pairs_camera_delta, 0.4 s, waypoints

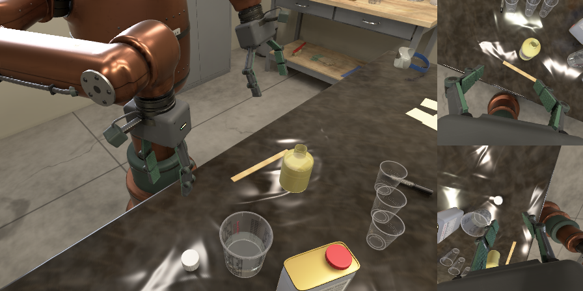R -99 69 583, 1 75 67, -90 -29 33, 66. L 151 -180 832, 35 82 46, -64 56 -52, 126. Camera 673, -1 -75 -66

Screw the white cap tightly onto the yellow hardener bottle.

R: position x=+27 y=+126 z=+44 rotation rx=-0.3 ry=+20.7 rz=+17.8 | L: position x=+2 y=+152 z=+13 rotation rx=-19.7 ry=+9.5 rz=-21.1
